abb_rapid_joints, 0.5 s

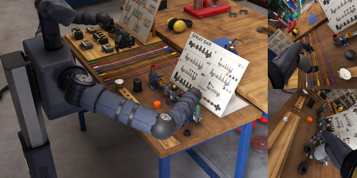R joints 67 51 -82 89 104 -52 -49, 539 -187 901, -1 1 -100, 26 97 1, 44, tips 15 18 125, 24 76 125, 6 76 125, -10 40 66, -21 39 60. L joints 93 76 -91 124 60 -73 63, 496 327 1062, 0 0 -100, -98 -18 0, 60, tips 15 -9 124, 24 -84 125, 6 -85 126, -10 -40 66, -21 -39 60. Torso joints 740. Base. Camera -232 -1348 1985, 35 76 -55, 89 -45 -5
T_ROB_R: MoveAbsJ [66.7,50.6,-81.8,88.6,103.8,-51.9,-48.9], vmax, fine, tool0;
T_ROB_R: g_MoveTo 43.8;
T_ROB_R: Set_thumb [15.3,17.6,124.6];
T_ROB_R: Set_index [24.0,76.4,125.1];
T_ROB_R: Set_middle [5.9,76.3,125.1];
T_ROB_R: Set_ring [-10.0,40.1,66.1];
T_ROB_R: Set_little [-21.4,39.2,59.5];
T_ROB_L: MoveAbsJ [93.5,76.1,-90.7,124.2,59.6,-73.1,63.2], vmax, fine, tool0;
T_ROB_L: g_MoveTo 60.4;
T_ROB_L: Set_thumb [14.7,-9.0,124.4];
T_ROB_L: Set_index [23.9,-84.0,125.4];
T_ROB_L: Set_middle [5.9,-84.6,125.5];
T_ROB_L: Set_ring [-10.3,-40.2,66.2];
T_ROB_L: Set_little [-21.2,-39.5,59.8];
Set_torso [740.2];
Set_base [0.0,0.0,0.0];

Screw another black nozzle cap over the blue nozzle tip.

T_ROB_R: MoveAbsJ [64.8,49.5,-82.3,86.9,102.3,-50.5,-50.0], vmax, fine, tool0;
T_ROB_R: g_MoveTo 43.9;
T_ROB_R: Set_thumb [15.3,17.7,124.5];
T_ROB_R: Set_index [24.0,75.7,125.0];
T_ROB_R: Set_middle [5.8,76.4,125.1];
T_ROB_R: Set_ring [-10.1,40.7,65.3];
T_ROB_R: Set_little [-20.8,39.3,58.9];
T_ROB_L: g_MoveTo 60.1;
T_ROB_L: Set_index [23.9,-84.2,125.4];
T_ROB_L: Set_middle [5.9,-84.7,125.5];
T_ROB_L: Set_ring [-10.3,-40.2,66.1];
T_ROB_L: Set_little [-21.7,-39.3,59.2];
Set_base [-0.1,0.0,0.0];
